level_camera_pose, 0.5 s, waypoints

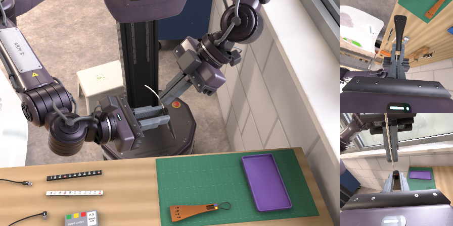R -4 567 463, 85 26 46, 44 13 -89, 17. L 6 509 463, -65 73 -22, 44 13 -89, 1. Camera 836, 2 77 64, 100 -3 0
R499642366585526546544513411017 L502627366435573478544513411001

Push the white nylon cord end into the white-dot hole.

R499642366585526546544513411000 L502628366435573478544513411004
